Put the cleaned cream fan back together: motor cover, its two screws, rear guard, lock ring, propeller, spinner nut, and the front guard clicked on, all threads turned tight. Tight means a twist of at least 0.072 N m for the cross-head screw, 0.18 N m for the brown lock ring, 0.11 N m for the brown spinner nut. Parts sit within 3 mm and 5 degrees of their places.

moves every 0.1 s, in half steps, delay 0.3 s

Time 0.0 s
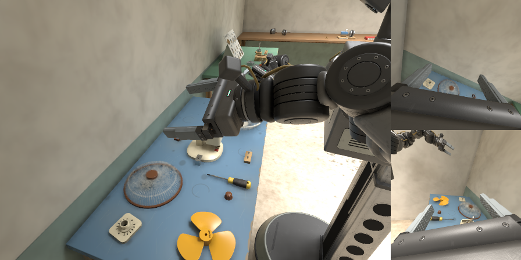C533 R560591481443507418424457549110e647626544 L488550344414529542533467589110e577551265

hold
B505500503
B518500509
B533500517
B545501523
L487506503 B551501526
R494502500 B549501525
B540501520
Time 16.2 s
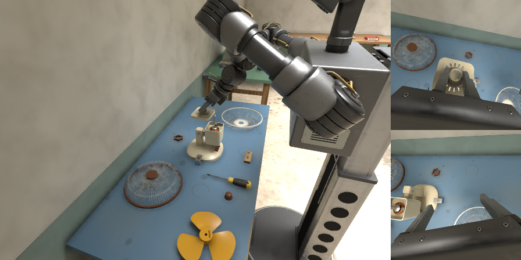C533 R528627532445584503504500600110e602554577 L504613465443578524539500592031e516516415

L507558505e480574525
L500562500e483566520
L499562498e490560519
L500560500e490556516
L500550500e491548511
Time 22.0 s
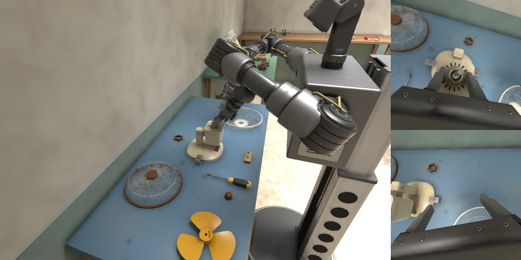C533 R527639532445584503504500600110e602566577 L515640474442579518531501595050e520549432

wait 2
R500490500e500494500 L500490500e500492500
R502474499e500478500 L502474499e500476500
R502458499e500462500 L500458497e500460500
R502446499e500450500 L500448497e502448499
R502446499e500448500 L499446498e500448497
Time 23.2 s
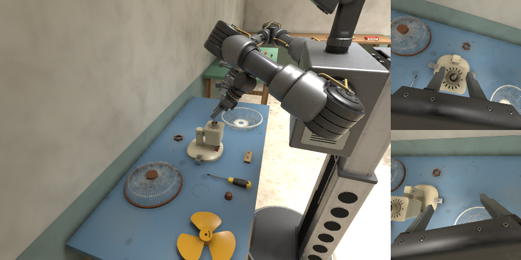C533 R527624532445584503504500600110e602554577 L515625474442579518531501595050e520536432

L500500500
hold
hold
hold
L487494488499506498490e490482482
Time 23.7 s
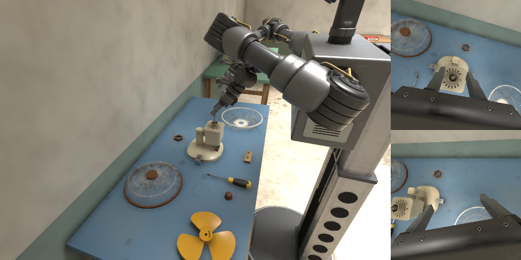C533 R527621532445584503504500600110e602548577 L515622475442579518531501595050e520530432

R502502499500500500460 L472490477497512497500e480460462
R505508488502494496460 L454484458498520494500e465438432
R513516475505486493460 L441484443498526491500e439448402
R523526459506476489460 L439492429498528491500
R528536447508468488460 L442506420498528494500e409514370
R531542441510464487461 L447518417499526496500
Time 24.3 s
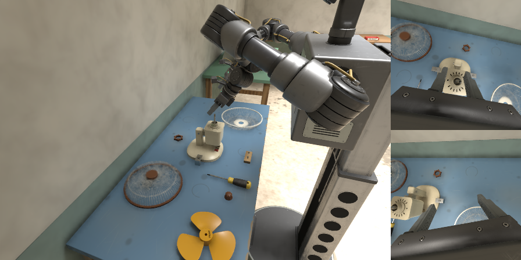C533 R528622531446584502503499600092e601549577 L510620470445581522538501592040e516523425

R533542440510464484500 L452522417500522497500
R535544436510464484500 L458520412499516498500
R534546432511464485500 L465520407499510498500
R534550426510464487500 L468518404500506500500
R533552422508464485500e403520446 L472518406
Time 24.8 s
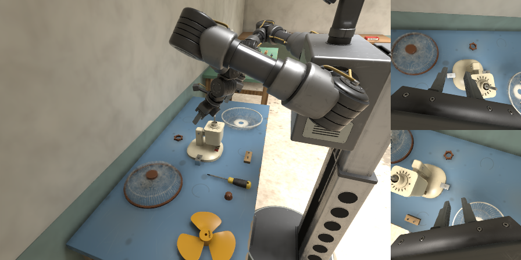C533 R535631518456590495475493597024e591551574 L495621450455583532559500581040e495525392

R533552419510464484500 L477514425
R532552420511466485500 L487510448
R534550423510466487500 L493506474e501504470
R535548428508464485500
R537546429508464485500 L500498503
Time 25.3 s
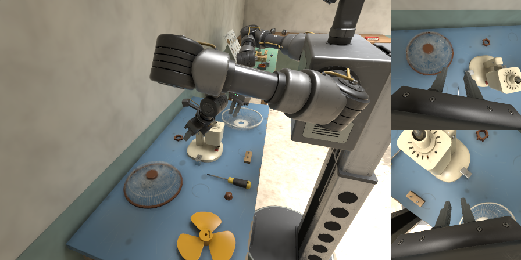C533 R543644499471595492445490583024e568556561 L487626427457584535563500578040e487533361

R536542432510466484500e427520399
R536538432511464485500e429508390
R539534435511464485500e442514392
R539534441510466487500e458530405
R535538449508470488500e471540417
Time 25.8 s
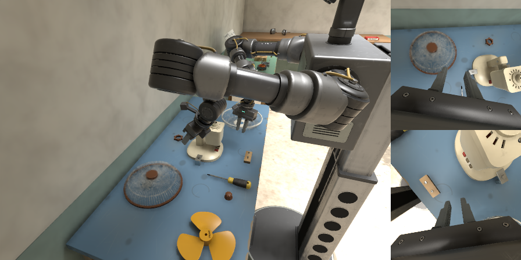C533 R552656479487599493421493561024e546565538 L486627424457584534563500578040e488534357

R524548464505478490500e486548444
R513552478503488495500
R508548491500494497500
R503536497
R501520502500500500500
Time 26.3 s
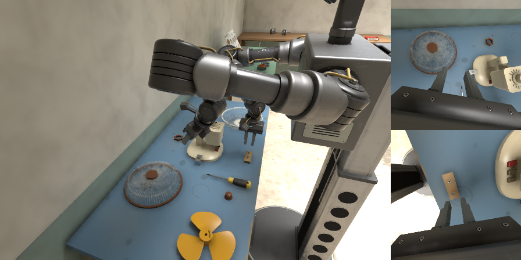C533 R561667465499600499407499536024e536573515 L486627424457584534563500578040e488534357

hold
hold
hold
hold
hold
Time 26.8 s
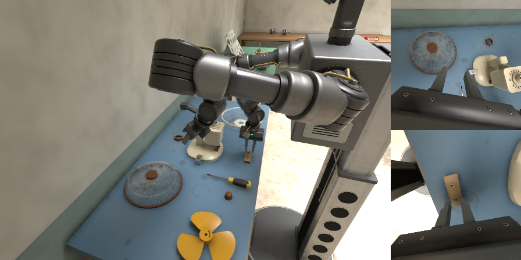C533 R562675464500600500406500533024e537581514 L486627424457584534563500578040e488534357

hold
R498500501
R497502503
R497508503
R500512500
R500514500
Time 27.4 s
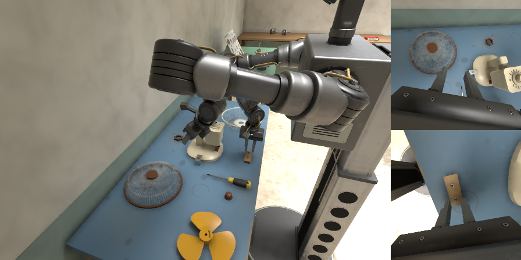C533 R562674464500600500406500533024e537581514 L486627424457584534563500578040e488534357

R500514500
hold
hold
hold
R502500499
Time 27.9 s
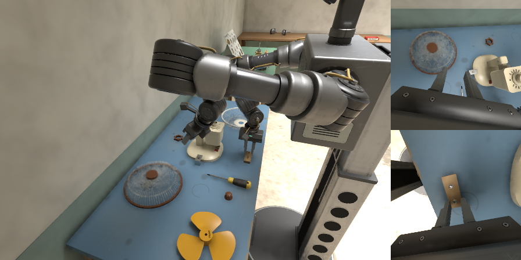C533 R561677464500600500406500533024e538583515 L486627424457584534563500578040e488534357

R502500499500500500476
hold
hold
hold
hold
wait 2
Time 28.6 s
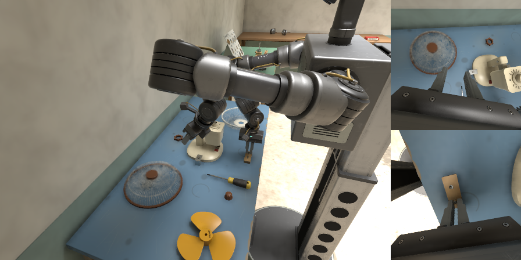C533 R561678464500600500406500533009e538583515 L486627424457584534563500578040e488534357

hold
R500490500
R500476500
R498460501
R494448502
R474432509
R450420519
R436412526
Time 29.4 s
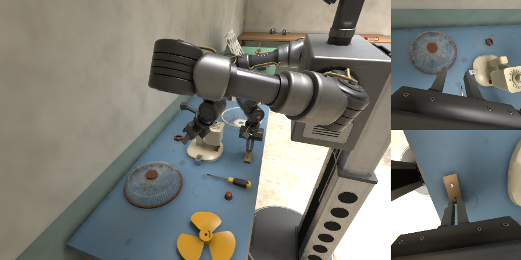C533 R561673464500600500406500533008e537580514 L486627424457584534563500578040e488534357

R433414529
R431416530e521404546
R430416532
R428418533
R425424535
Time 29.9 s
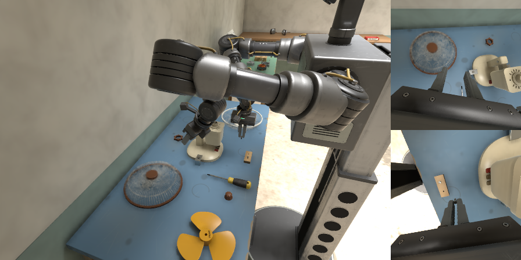C533 R549653469500600500406500533008e538558523 L486627424457584534563500578040e488534357

R416436538
R413454537
R434486528
R459514517
R484530506
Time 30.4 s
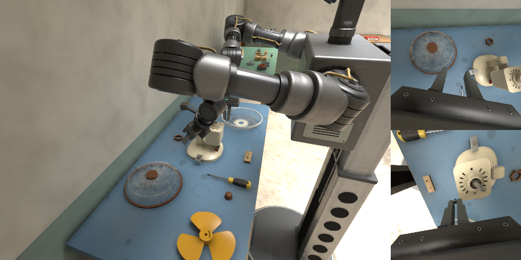C533 R527632479501600500406501533008e545538532 L486627424457584534563500578040e487534357

R496528501
R500518500
hold
hold
hold
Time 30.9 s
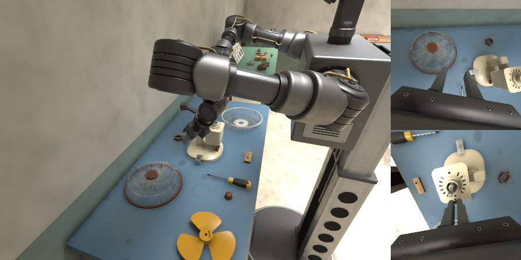C533 R520635482501600500406501533008e544541532 L486627424457584534563500578040e488534357

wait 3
R502500499
R504504499
R504510499
R502518499
R500520500
R500520500
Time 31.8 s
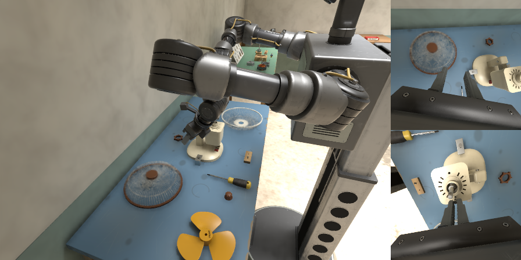C533 R520636482500600500406500533008e544542532 L486627424457584534563500578040e487534357

R500512500
hold
hold
hold
R500504500
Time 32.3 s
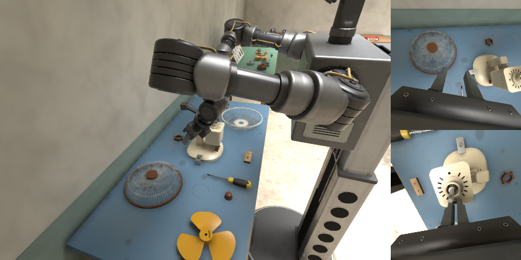C533 R520639482500600500406500533008e543545532 L487626424457584534563500578040e487534357

R500498500
R499496498
hold
R500500497
R502506499
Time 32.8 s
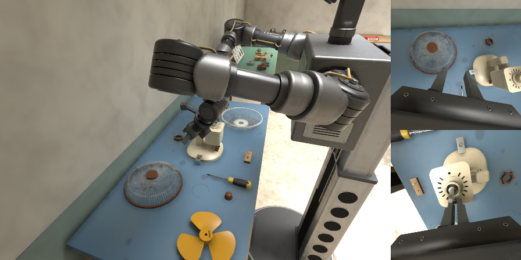C533 R520639482500600500406500533008e544544532 L486627424457584534563500578040e487534357

R502510499
R500510500
R500512500
hold
hold
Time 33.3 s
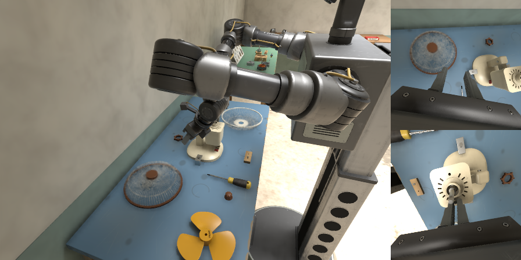C533 R520639482500600500406500533008e543545532 L486627424457584534563500578040e487534357

R500504500
R500498500
R500496503
R502496506
R502502506
R501506502
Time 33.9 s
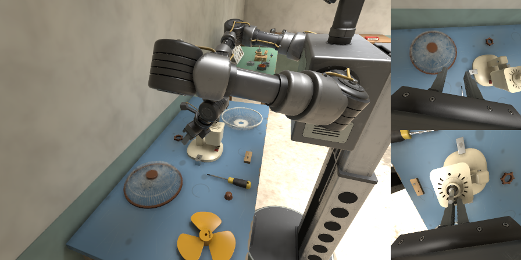C533 R520639482500600500406500533008e543545532 L486627424457584534563500578040e487534357

R500510500
R500510500
R500512500
hold
hold
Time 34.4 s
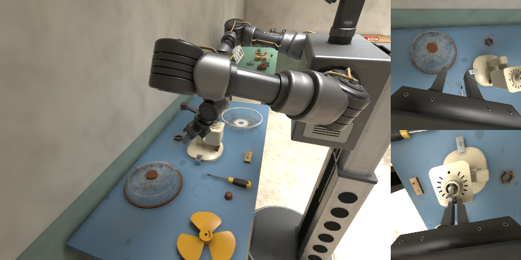C533 R520639483500600500406500533008e544545532 L486626424457584534563500578040e487534357

R500504500
R500498500
R499496498
R497496497
R497502497
R499506498e498496494
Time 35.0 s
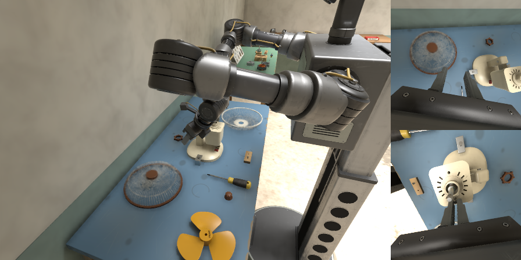C533 R520639483500600500406500533008e544545533 L486627424457584534563500578040e487534357

R500510500e499500498
R500508500
hold
hold
R501498502
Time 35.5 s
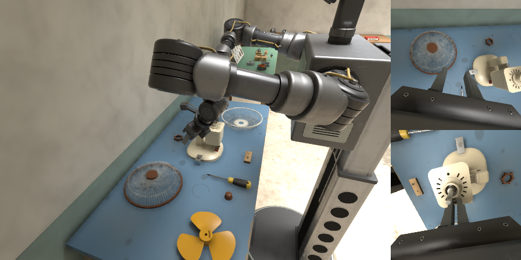C533 R520640482500600500406500533008e543544532 L486627424457584534563500578040e488534357

R501492502
hold
hold
R500502500
R500506500
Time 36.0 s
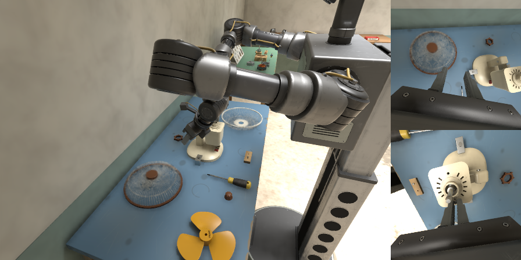C533 R520639482500600500406500533008e544544532 L486627424457584534563500578040e487534357

R500508500
R500508500
R500506500
hold
hold
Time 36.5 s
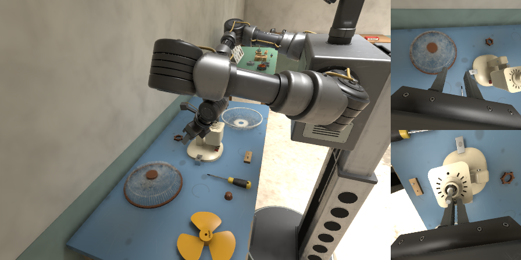C533 R520640482500600500406500533008e543544532 L486627424457584534563500578040e488534357

hold
R500498500
R500492500
R502492499
R500496497
R500502497
R499506498
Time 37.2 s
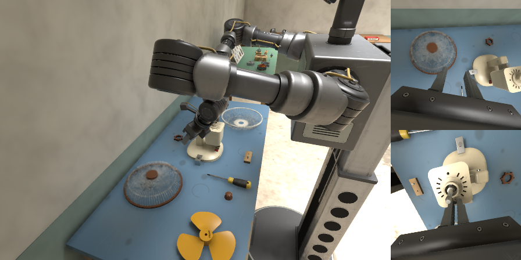C533 R520639482500600500406500533008e544544532 L486627424457584534563500578040e487534357

R500508500
R500510500
hold
hold
hold
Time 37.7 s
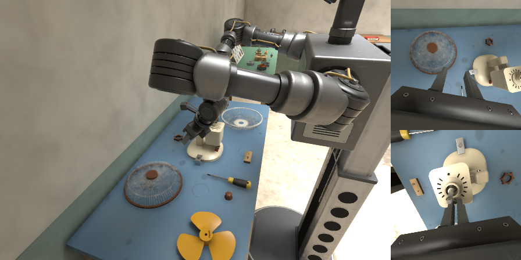C533 R520639482500600500406500533008e543544532 L486627424457584534563500578040e487534357

R500504500
R500498500
R503496500
R506496500
R504502502
R501506502
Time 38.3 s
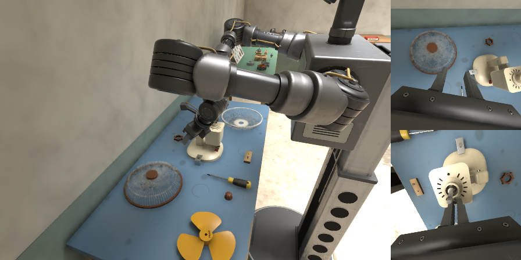C533 R520639482500600500406500533008e543544532 L486627424457584534563500578040e487534357

R500510500
R500510500
hold
hold
R500504500
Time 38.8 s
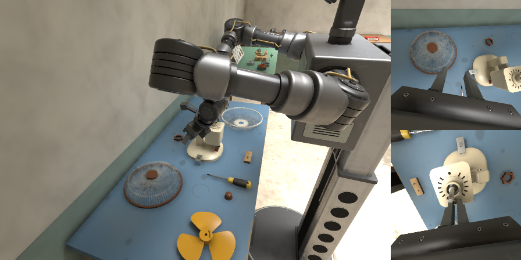C533 R520639482500600500406500533008e543544532 L486626424457584534563500578040e488534357

R500498500
R498496501
R495496504
R497502503
R498506501
R500510500
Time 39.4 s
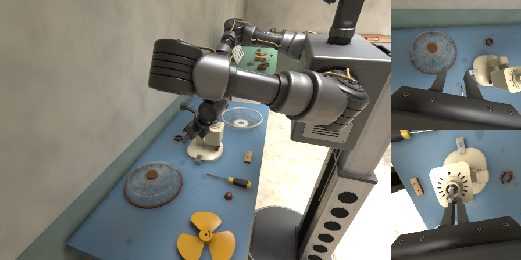C533 R520639482500600500406500533008e544544532 L486627424457584534563500578040e488534357

R500508500
R502506499
hold
hold
R500498500
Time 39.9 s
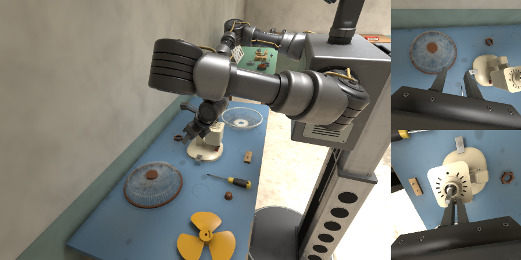C533 R520640483500600500406500533008e543545532 L486627424457584534563500578040e488534357

R500492500
R500490500
hold
R502502499
R500508500
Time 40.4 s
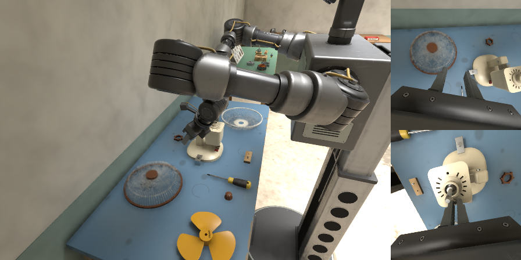C533 R520639483500600500406501533008e544544532 L486627424457584534563500578040e487534357

R500510500
R500508500
hold
R500506500
hold
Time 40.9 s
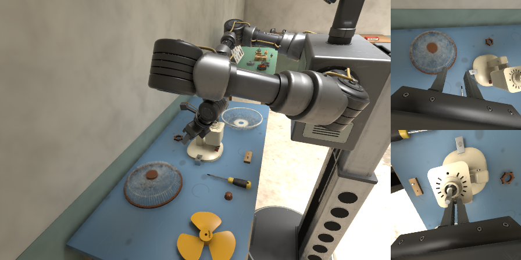C533 R520640483500600500406500533008e543545532 L486627424457584534563500578040e488534357

hold
R500498500
R500492500
R503490500
hold
R503502500
R501508502
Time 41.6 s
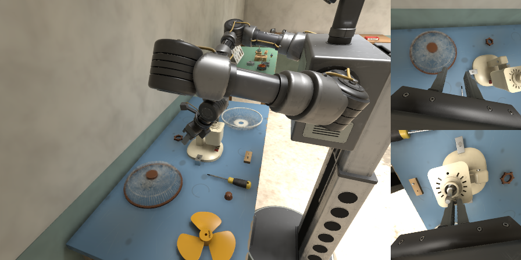C533 R520639483500600500406500533008e544544532 L486627424457584534563500578040e488534357

R500510500
R500510500
hold
hold
hold
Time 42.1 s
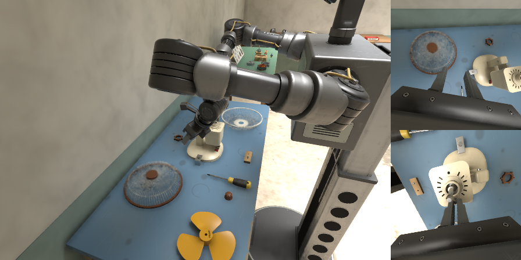C533 R520639483500600500406500533008e544544532 L486627424457584534563500578040e488534357

R500504500
R500498500
R497496500
hold
R499500498
R500506500
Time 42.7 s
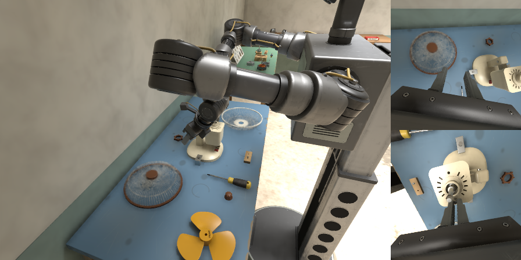C533 R520639483500600500406500533008e544544532 L486627424457584534563500578040e487534357

R500510500
R500510500
hold
hold
R500498500
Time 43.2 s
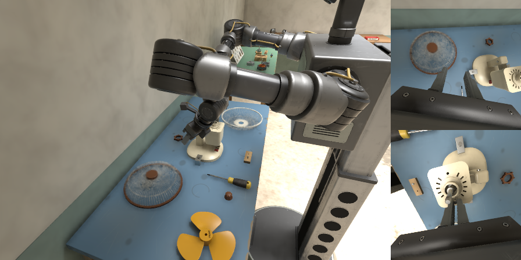C533 R520640483500600500406500533008e543545532 L486627424457584534563500578040e488534357

R500492500
R500490497
hold
R502502499
R502508499
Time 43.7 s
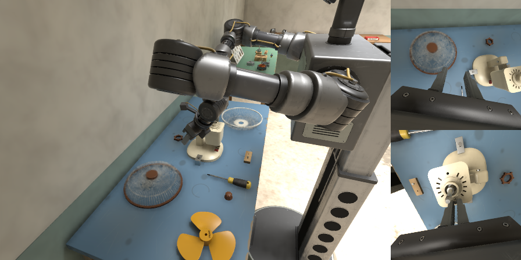C533 R520639482500600500406500533008e544545532 L486627424457584534563500578040e487534357

R500510500
R500508500
R500504500
hold
hold
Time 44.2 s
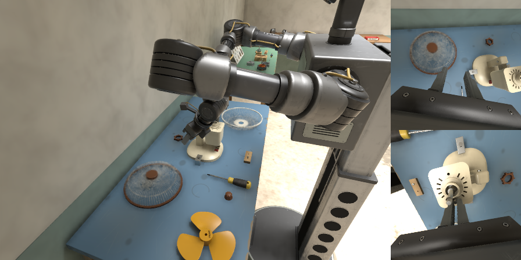C533 R520640482501600500406501533008e543545532 L486627424457584534563500578040e488534357

R500504500
R500506500
R500508500
R499506498
hold
hold
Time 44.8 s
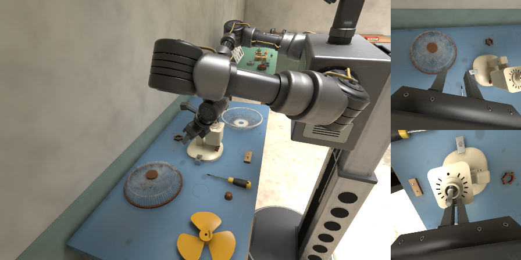C533 R520641482500600500406500533008e543546532 L486627424457584534563500578040e487534357

R499502498498500501510
R499502498498500501508
hold
hold
R500490500 L508504503497504500484
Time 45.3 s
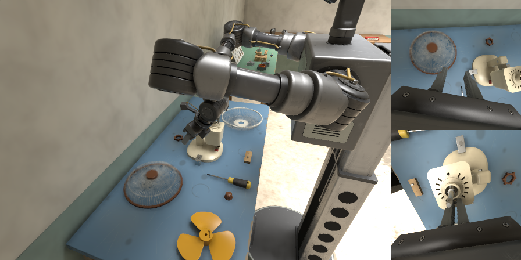C533 R520642482500600500406500533014e543547532 L486627424457584534563500578040e488534357

R501470502 L521510509496510498500
R501458507498504501524e512462508 L541520517492518497500
R503456516498512504500e521464524 L559532526486528496500
R505466530495522510500e532478544 L570538532483534496500
R508482540492530512500 L574540534482534494500
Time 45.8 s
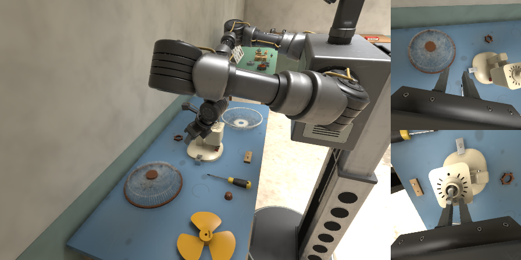C533 R520638482500600499406500533016e544545532 L489628425459585534566501575025e487534358

R508492546489534512500 L574538534482534494500
R508496546490534513500 L574540534482534494500
R505494546490534513500 L574538531482536494500
R507494544490534513500 L573538530483534496500
R508494546490534513500 L572538528485534495500
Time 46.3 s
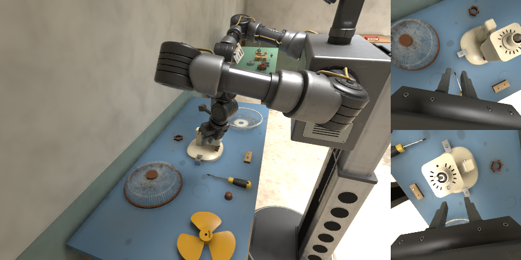C533 R521632491490599494416495554040e552541543 L507638433473591531585508551024e487539376

R508496546490534513500 L573540530484534493500e521526577
R506496547490534513500 L573540530482536494500
R506494547490534513500 L571538531483534496500
R508494549492534515500 L570536529483534496500
R508494549492534515500 L572536528482534494500
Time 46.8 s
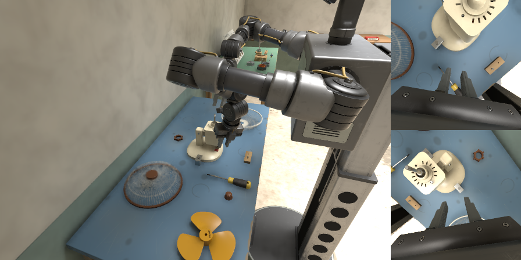C533 R523631503476597491438491578040e566543558 L526648441486596523597509521024e491546397

R506494547490534513500 L572538528482534494500
R506494547490534513500e556508531 L572538528484534493500e541554563
R508494549490534513500e556506528 L569538528485534495500e536562554
R508492549492534515500 L565540526485532495500e539572546
R506492547492534515500 L551544519489526496500e534568534
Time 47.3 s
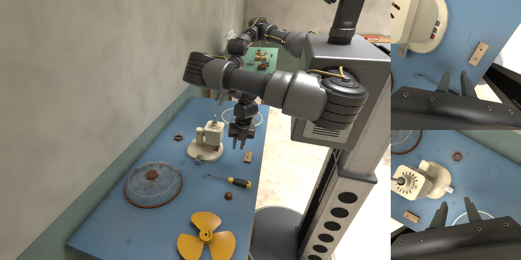C533 R525629515461592493466492594040e581547569 L544658448495599510599506489024e501554418

R508494549490534513500 L532550512493516498500e525560520
R507494544492530512500 L515552505496508498500e515548508
R505496533494524508500 L504542502e507546496
R503498519497514505500 L499526498e499534490
R501498507 L499512498e500520494
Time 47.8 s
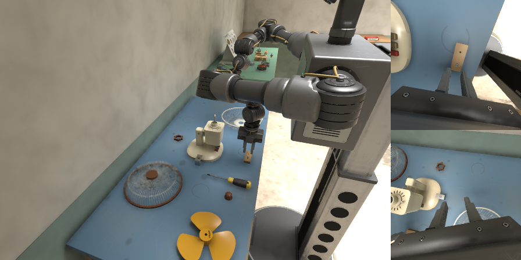C533 R527628528449586500496498600040e596550575 L557670454499600500594500467024e510571428

hold
R500500500500500500500
hold
hold
hold
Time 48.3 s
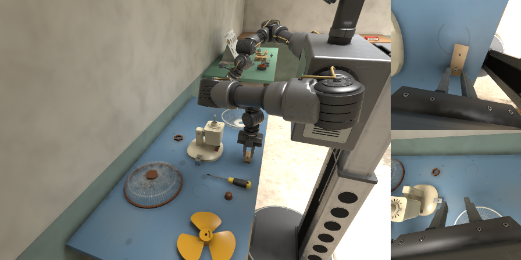C533 R527627532446584503505500600040e601551577 L558675454500600500594500466024e511578427

hold
L499500498
L499504498
L500508500
L500510500
L500512500
L500512500
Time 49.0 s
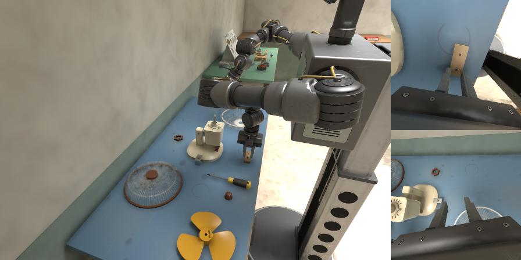C533 R527627532446584503505500600040e601551577 L557675454500600500594500466024e511578427

hold
L500502500
hold
hold
hold
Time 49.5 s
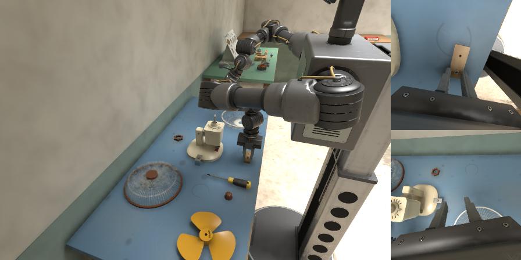C533 R527627532446584503505500600040e601551577 L557678454500600500594500466024e511580427

L500500500500500500476
hold
hold
hold
hold
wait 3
